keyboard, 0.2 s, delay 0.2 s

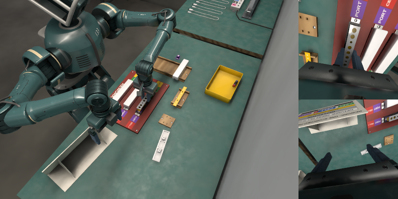R -156 688 394, 0 100 0, 56 0 83, 110. L -26 866 676, 0 100 0, -87 0 49, 24. Base. Camera 1682, -1 79 61, 100 1 0

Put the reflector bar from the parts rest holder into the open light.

L> f5 x5
